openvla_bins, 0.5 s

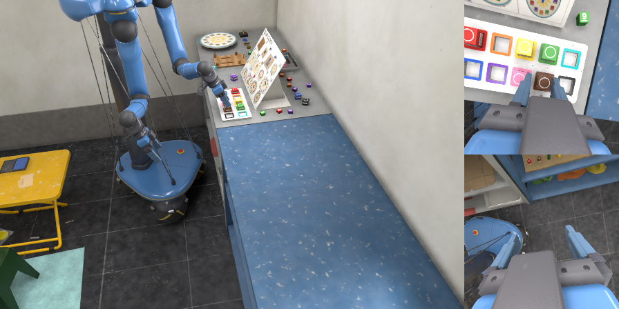R -343 -8 1785, 47 64 61, 14 62 -77, 94. L -26 -271 1987, 47 63 62, 18 62 -77, 41. Base. Camera 1884, -4 -77 -63

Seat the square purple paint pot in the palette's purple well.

128 128 128 128 128 128 255 137 70 192 130 110 102 124 128 128 128
